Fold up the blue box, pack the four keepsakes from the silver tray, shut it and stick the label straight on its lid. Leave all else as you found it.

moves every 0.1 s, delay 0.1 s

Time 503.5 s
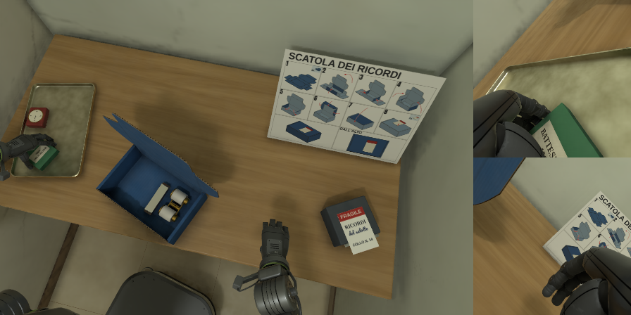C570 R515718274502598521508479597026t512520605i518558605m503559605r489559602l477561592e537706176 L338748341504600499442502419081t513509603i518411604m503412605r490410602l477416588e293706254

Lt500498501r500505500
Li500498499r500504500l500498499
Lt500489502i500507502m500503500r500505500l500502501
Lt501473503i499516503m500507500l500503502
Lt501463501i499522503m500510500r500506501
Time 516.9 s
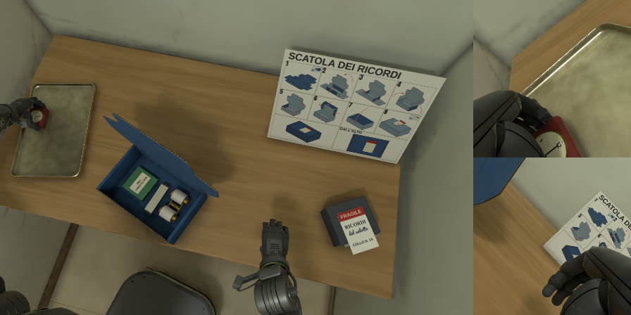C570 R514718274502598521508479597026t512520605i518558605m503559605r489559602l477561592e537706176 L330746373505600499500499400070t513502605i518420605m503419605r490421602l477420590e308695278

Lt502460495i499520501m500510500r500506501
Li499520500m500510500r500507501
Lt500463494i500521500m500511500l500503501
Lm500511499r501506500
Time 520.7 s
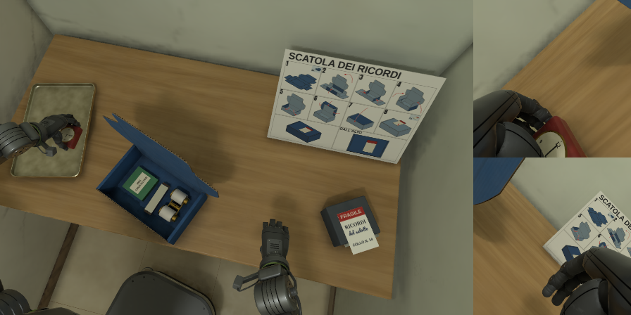C570 R515718274502598521508479597026t512520605i518558605m503559605r489559602l477561592e537706176 L371728347503600498473499404065t513499605i518422606m503421605r489422602l477424591e306691276

L551491466499509500500t500467496i500517500m500508499r501506500
L551494465499510500500t500465495i500518499
L552496465500510500500m501509499
L552498466500510499500t500466496i500518500
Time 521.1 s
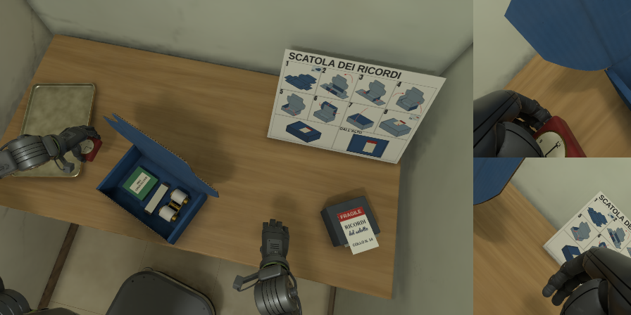C570 R515718274502598521508479597026t512520605i518558605m503559605r489559602l477561592e537706176 L389725336503600497463498407064t513498605i518422606m503421605r489422602l477424591e311686281

L552499466500510499500t500470497i500516501m500508500e529483519
L551500466499510499500t499473498i500514501m500507500r500505500e533483519
L549502467499510500500t499474498e534483518
L546508469500509500500t499472498i500515501e535488518
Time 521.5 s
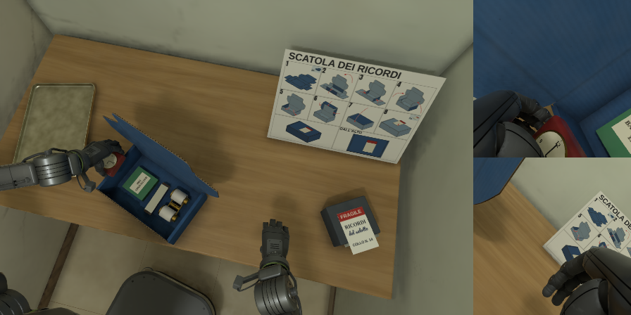C570 R515718274502598521509479597026t512520605i518558605m503559605r489559602l477561592e537706176 L407725325503600497452499412065t513498605i518421606m503421605r489421602l477424591e321681287

L537519475500507500500t499470497i500516500e530495516
L522532484e520506513
L509539493t499469496i499517500m500508499r501506500e511514510
L501538498500501499500e505517507
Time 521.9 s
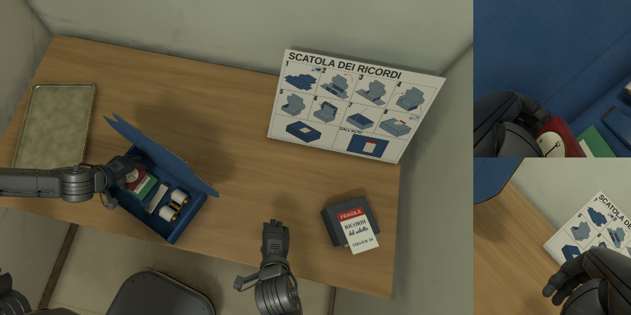C570 R515718274502598521509479597026t512520605i518558605m503559605r489559602l477561592e537706176 L421731316502600497444498417064t513498605i518421606m503421605r489421602l477424591e331678293

L499529499t499471498i500516501m500507500e501511504
L499517499t499474498i500514501e500506502
L499507500t499476499i500513501m501506500r501505501l499499500e501503501
L499503500t499475498
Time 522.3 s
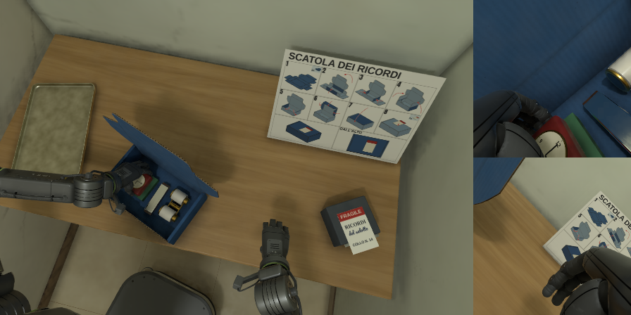C570 R515718274502598521509479597026t512520605i518558605m503559605r489559602l477561592e537706176 L422742316503600497444499417065t513499605i518422606m503421605r490422602l477423591e332682295

Lt499474498l499500500
Li500514500m500506500r500504500
hold
Lt499475499i500513501
Lt499487500i500506501m500503500r500502500
L499503500t500499500i500500501m501500500r500500501
Lt500501500i500499500m500499500r500499500l500499500
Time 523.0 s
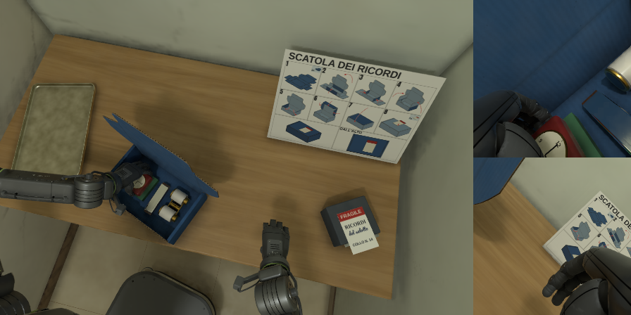C570 R515718274502598521509479597026t512520605i518558605m503559605r489559602l477561592e537706176 L422742316503600497444499417066t513499605i518421606m503421605r490421602l477422591e332683295

Lt500501500i500499500m500498500r500498500l500498499
Lt500501500i500498500m500497500r500497500l500497499
Lt500502500i500497500m500497500r500497500
Lt500508499i500493499m500492500r500492500l499492496
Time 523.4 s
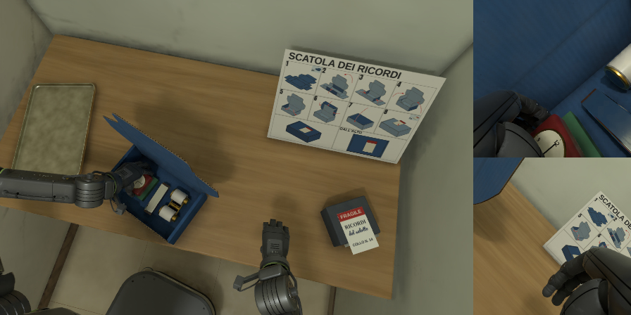C570 R515718274502598521508479597026t512520605i518558605m503559605r489559602l477561592e537706176 L422743316503600497444499417071t513502604i518419606m504419605r490419602l477420590e333683295

L499499499i500493498
Li500496499
Lt499501500r500498500l500498499
hold
hold
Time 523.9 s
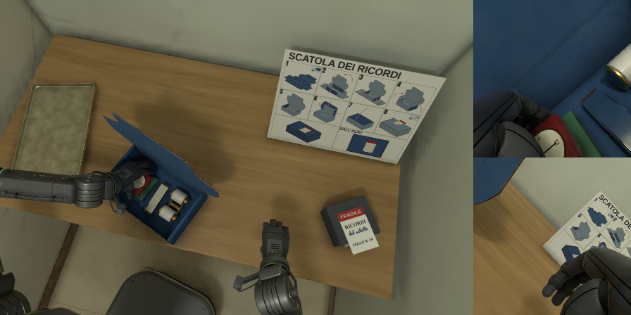C570 R515718274502598521508479597026t512520605i518558605m503559605r489559602l477561592e537706176 L422743316503600496444499417081t513510604i518412605m504411605r490411602l476413586e332683295

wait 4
L499493499
L499480499
L499465499
L498453498
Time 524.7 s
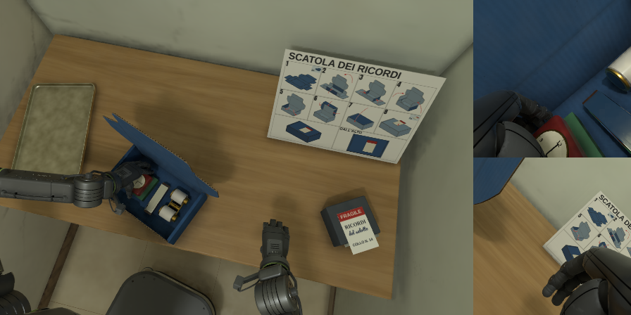C570 R515718274502598521509479597026t512520605i518558605m503559605r489559602l477561592e537706176 L422741316503600496444499417081t512509604i518412605m504411605r490411602l476413586e332682295

L492452500504500500500
L481459503509500499500e478489485
L477472505511500498500
L483485504508500499500
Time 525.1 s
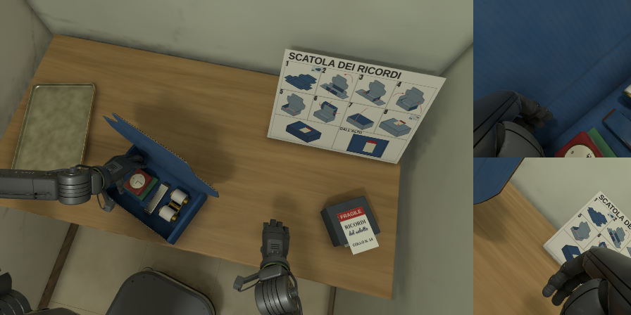C570 R515718274502598521509479597026t512520605i518558605m503559605r489559602l477561592e537706176 L419725316503600501444502417081t512509604i518412605m504411605r490411602l476413586e328677291

hold
hold
hold
hold
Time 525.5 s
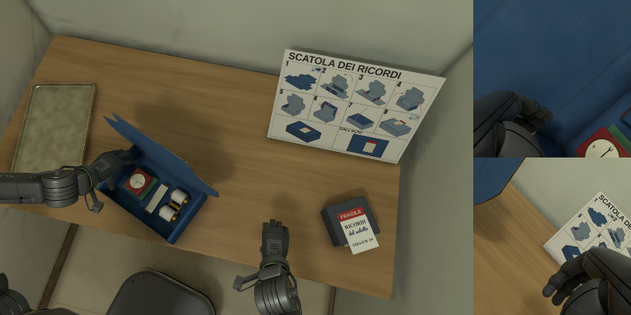C570 R515718274502598521509479597026t512520605i518558605m503559605r489559602l477561592e537706176 L415721318504600508444509418081t512509604i518412605m504411605r490411602l476413586e324677289

hold
hold
L498500499
hold
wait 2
